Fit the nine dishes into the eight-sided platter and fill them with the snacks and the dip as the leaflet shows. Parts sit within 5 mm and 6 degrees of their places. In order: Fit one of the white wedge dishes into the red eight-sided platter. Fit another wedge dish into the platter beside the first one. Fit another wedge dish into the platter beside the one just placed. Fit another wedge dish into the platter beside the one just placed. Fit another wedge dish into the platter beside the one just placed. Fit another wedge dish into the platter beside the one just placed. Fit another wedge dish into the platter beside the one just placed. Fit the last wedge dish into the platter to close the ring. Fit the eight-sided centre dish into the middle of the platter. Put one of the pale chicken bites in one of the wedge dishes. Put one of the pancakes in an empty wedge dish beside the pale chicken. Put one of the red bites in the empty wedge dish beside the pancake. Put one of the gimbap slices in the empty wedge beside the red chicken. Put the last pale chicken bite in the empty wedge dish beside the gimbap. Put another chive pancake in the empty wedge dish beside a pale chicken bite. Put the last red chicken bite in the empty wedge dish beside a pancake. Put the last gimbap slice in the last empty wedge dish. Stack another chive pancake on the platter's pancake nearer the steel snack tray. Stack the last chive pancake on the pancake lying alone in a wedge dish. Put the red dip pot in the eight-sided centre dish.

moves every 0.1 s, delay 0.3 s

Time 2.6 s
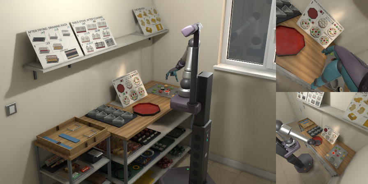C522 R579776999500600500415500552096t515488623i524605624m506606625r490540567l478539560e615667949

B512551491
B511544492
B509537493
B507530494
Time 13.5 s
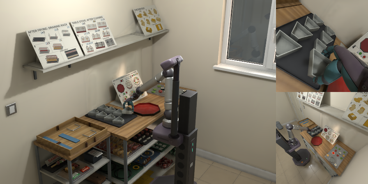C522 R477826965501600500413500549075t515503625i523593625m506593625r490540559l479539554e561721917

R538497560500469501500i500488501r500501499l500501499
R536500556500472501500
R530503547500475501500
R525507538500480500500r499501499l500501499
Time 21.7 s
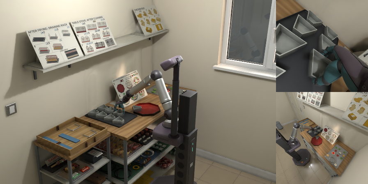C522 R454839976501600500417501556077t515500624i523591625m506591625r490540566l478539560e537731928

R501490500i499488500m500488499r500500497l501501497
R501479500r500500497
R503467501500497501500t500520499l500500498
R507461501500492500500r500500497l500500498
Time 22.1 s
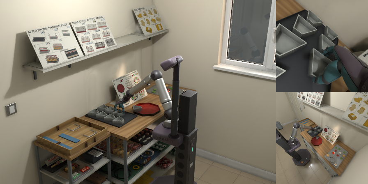C522 R454839976501600500417501556075t515503625i524593626m506593625r490540563l479539557e537731928

R519466504500483500500
R530475506500474500500t500522500r500501497l500501498e553502527
R542485509500465500500e560509536
R550491510500459501500t501522500m500490499l500501498e564516541
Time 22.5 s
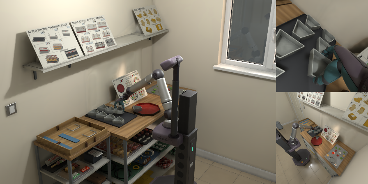C522 R454830976500600500416500554075t515502625i523592625m506592625r490540560l479540555e542729928

R554495511499456501500
R556496512499455502500r500501499
R556497512499455502500
R557498512499455501500
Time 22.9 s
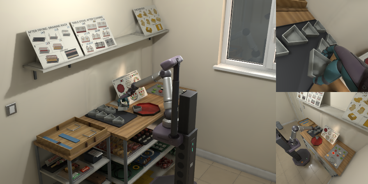C522 R465824978502600501403501523075t515502625i523592625m507592625r490541557l478541552e560730937

R556499511499455501500r499501499l500501499
R556501511499455500500
R552503510499458500500
R546506509499463500500
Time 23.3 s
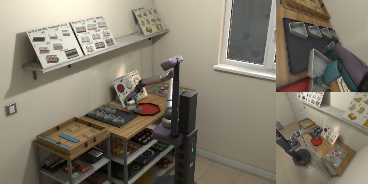C522 R483823982500600501403500474075t515502625i523592625m507592625r490542557l478541552e578739949

R535510506499471500500
R525513504500480499500
R514511501500488499500
hold
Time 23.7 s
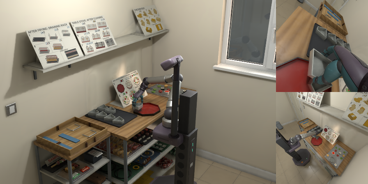C522 R500824986499600500426500433075t515502625i523592625m507592625r490542556l478542551e586748956

hold
R501500499
hold
hold
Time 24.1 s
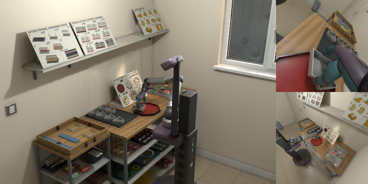C522 R506828987499600500439500421075t515502625i523592625m507592625r490542556l478542551e587752959

hold
hold
R500499498
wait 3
R500503499500501499500
R500508499
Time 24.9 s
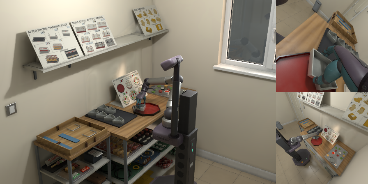C522 R506828987500600500439500420075t515502625i523592625m507592625r490542556l478542551e587752960

R500515498
R500520498501500499500
R500520498
R499518498
R497512497500500500500
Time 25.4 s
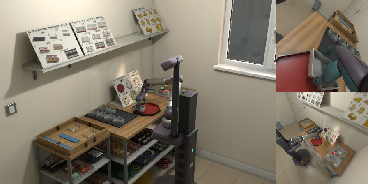C522 R506831987501600500439500421075t515502625i523592625m507592625r490542556l478542551e586753960

R495507497
R494503496
R495502497
R497502497
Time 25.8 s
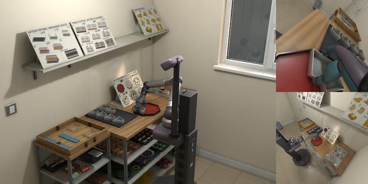C522 R505837987501600500439501421075t515502625i523592625m507592625r490542556l478542551e586755962

R499502498
hold
hold
hold
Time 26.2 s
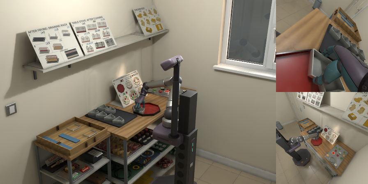C522 R504838986501600500439501421075t515502625i523592625m507592625r490542556l478542551e585756963

R500501499t502517500i500493501m499493500r500501500
Rt501506500i500498500m500497500r500501500
R500500499t500499500i500501500m500501500r500499500
R500498499t500497500i500503500m500503500r500499500
R500488499500502500500t500496500i500505500m500505500
R498477499500505500500
R488469500500513500500i500503500m500504500r500500501l500500501
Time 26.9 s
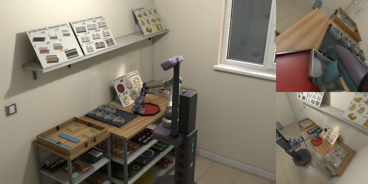C522 R504838986501600500439501421077t515500624i524592625m507592625r490543556l478542551e585756963

R473468501500523500500m500502500r500499502l500498504
R451476502500534500500t500499500r500499506l501497504
R434485503500542500500r500499505l501499503
R422493504500547501500l501498503
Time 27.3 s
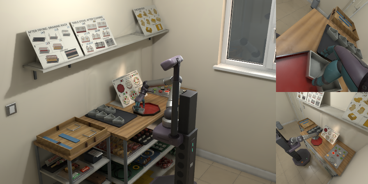C522 R503833986501600500435501424086t515496624i524597625m506597625r490542556l478542551e585753961

R418497504501549501500r500500502l501499503
R416499504501549501500r500500502
R416499504502549501500r500500502
R419499504502548501500r500500502l500500502
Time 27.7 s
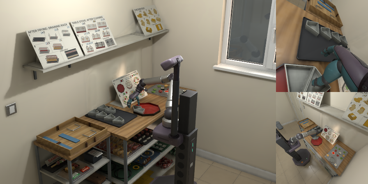C522 R484827987502600499410501457088t515495624i524598625m506598625r490541561l478540555e576746957

R423498504502545502500r500500502
R432499504502540502500r500500502
R442500503502534502500
R456504502502526501500
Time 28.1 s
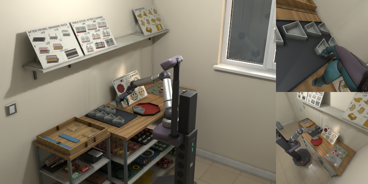C522 R457828989502600498401502510088t515495624i524598625m506598625r490540564l479539558e554740950

R469508501502518501500
R483508501
hold
hold
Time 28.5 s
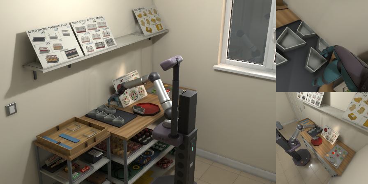C522 R437828990500600498413501549088t515495624i524598625m506598625r490540566l478539559e532739938

R500500500
hold
hold
hold
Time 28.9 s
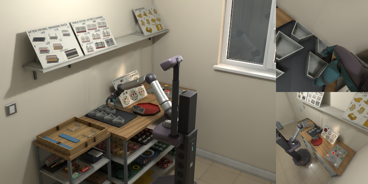C522 R433830991500600499417500556088t515495624i524598625m506598625r490540566l478539559e526741936

hold
R502499501
hold
hold
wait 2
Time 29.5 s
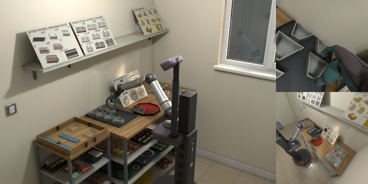C522 R433830991500600500417500556088t515495624i524598625m506598625r490540566l478539559e526741935

R501509499
R501518498
R501523497
R501521498
R502514499500501500500
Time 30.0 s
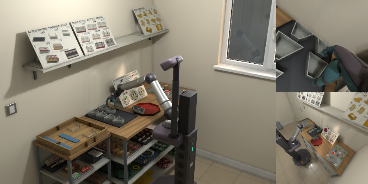C522 R433831991500600500417500556088t515495624i524598625m506598625r490540566l478539559e526741936

hold
hold
R501500500
hold
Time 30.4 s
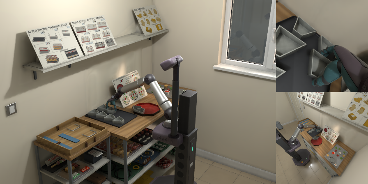C522 R433838990500600500417500556088t515495624i524598625m506598625r490540566l478539559e524743937

hold
Rt500512500i500488500m500488500
hold
Rt500511500i500489500m500488500
Rt500504501i500502500m500501500
Rt501514502i499499501m500498500r500500498l501501498
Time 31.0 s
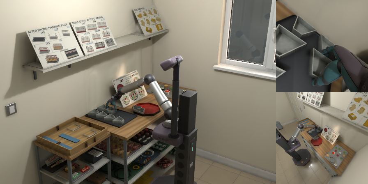C522 R433838990500600500418500557084t515497625i524596626m506596625r490540566l478539559e523743936

Rt501523501i499494501m500493499r500500497
R501493500t501523500i499490501m499489499l501501497
R501483500t500521500i499489501r500500497
R504470500500496500500r500500497l500500498
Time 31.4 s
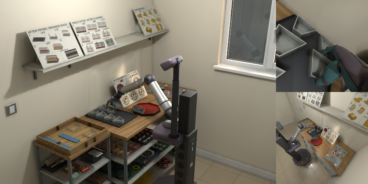C522 R433838990500600500418500557077t515501625i524593626m507593625r490541565l479539559e523743936

R509459499500491500500l500500498
R522461498500481500500r500500497l500500498
R537470497500470500500
R552483497500461500500i500489500r500501497l500501498e569502542
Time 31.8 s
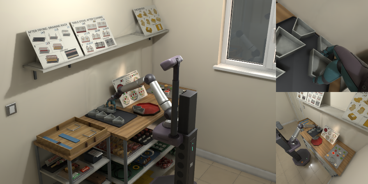C522 R433835990500600500417500556075t515502625i523593626m506593625r490541562l479540556e525742936

R561490496500455500500
R566495496499452500500
R567496495499450501500m500489499r500501498l500501498
R567497495499450501500
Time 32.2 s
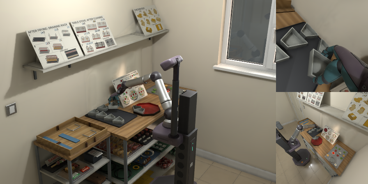C522 R442825989501600500405501531075t515502625i523593626m506593625r490541559l479540553e540739943

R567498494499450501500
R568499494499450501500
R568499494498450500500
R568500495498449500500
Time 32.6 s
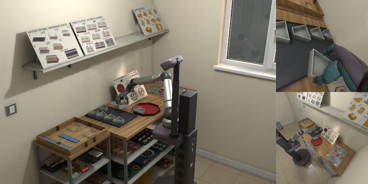C522 R463823988501600501402501478075t515502625i524592626m506592625r490542556l478541551e562744955

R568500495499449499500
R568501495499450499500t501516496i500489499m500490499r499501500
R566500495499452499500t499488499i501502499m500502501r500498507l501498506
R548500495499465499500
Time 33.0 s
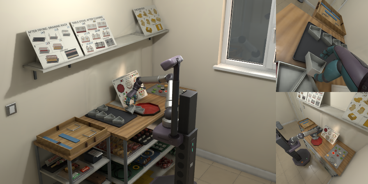C522 R485823987500600501429500430051t515517625i523584626m506584624r490542556l478541551e573750961

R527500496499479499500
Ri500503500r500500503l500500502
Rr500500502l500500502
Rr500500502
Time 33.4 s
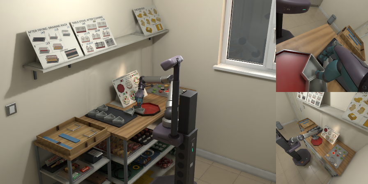C522 R505823985499600501473500404050t515517624i524581625m506582625r490540561l479540555e579753962

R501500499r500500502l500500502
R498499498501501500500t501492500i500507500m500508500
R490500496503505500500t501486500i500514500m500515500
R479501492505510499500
